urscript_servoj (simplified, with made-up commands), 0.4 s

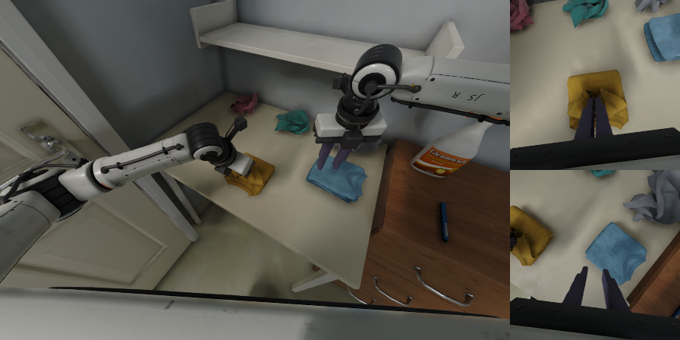R joints 99 41 -96 106 -92 88 -117, 472 -188 937, 12 -7 -99, 2 -100 7, 32. L joints 58 33 -70 111 46 -78 42, 508 54 852, 43 -24 -87, -49 -87 0, 4. Torso joints 345. Base. Head 3 52. Camera 145 4 1307, 62 3 -78, 5 -100 0
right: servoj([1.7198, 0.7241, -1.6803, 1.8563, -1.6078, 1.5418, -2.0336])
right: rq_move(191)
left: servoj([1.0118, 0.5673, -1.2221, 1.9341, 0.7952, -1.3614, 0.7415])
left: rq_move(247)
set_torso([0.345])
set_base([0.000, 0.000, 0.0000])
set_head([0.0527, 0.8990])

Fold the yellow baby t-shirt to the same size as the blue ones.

left: servoj([1.0534, 0.5339, -1.1960, 1.9017, 0.8238, -1.3865, 0.7303])
left: rq_move(248)
set_base([0.000, 0.000, 0.0004])
set_head([0.0544, 0.8979])
